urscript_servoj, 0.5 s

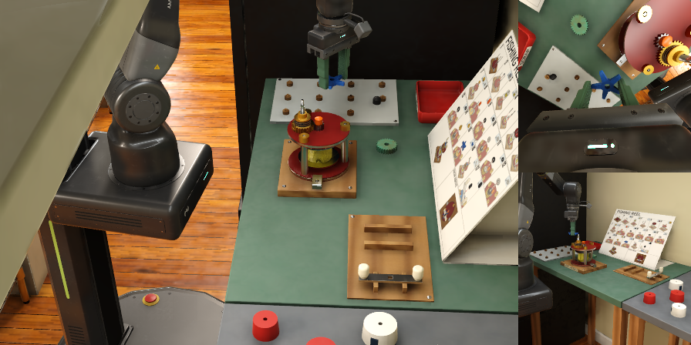R joints -37 23 96 0 61 -111, 431 194 151, 0 0 -100, -54 -84 0, 48. Torso joints 464. Base. Camera 729 -1367 1041, -24 78 -58, 96 26 -4
servoj([-0.6378, 0.3999, 1.6728, 0.0001, 1.0714, -1.9362])
rq_move(144)
set_torso([0.464])
set_base([0.000, 0.000, 0.0000])

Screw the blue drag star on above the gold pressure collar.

servoj([-0.4575, 0.1973, 1.7814, 0.0003, 1.1690, -2.6069])
rq_move(165)
set_base([0.000, 0.000, 0.0002])
